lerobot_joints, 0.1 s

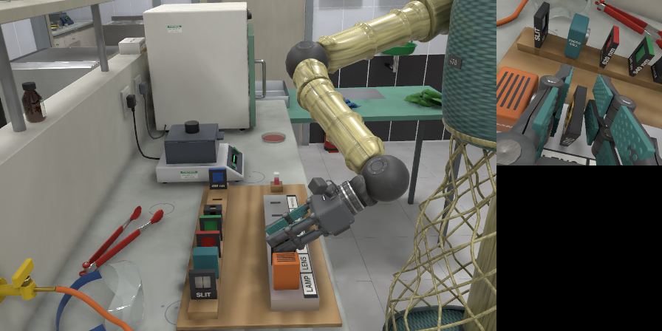R joints 77 -10 74 86 24 95 110, 711 347 100, 83 -9 -55, -10 -100 0, 25. Torso joints 845. Camera 834 1053 580, -8 -91 -41, -99 10 -3
{"j1.pos": 77.4, "j2.pos": -10.0, "j3.pos": 73.9, "j4.pos": 86.4, "j5.pos": 24.1, "j6.pos": 94.7, "j7.pos": 110.2, "grip.pos": 22, "t1.pos": 845.4}

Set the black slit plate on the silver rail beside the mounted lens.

{"j1.pos": 79.8, "j2.pos": -9.6, "j3.pos": 76.4, "j4.pos": 86.1, "j5.pos": 26.4, "j6.pos": 94.4, "j7.pos": 107.5, "grip.pos": 22, "t1.pos": 845.3}
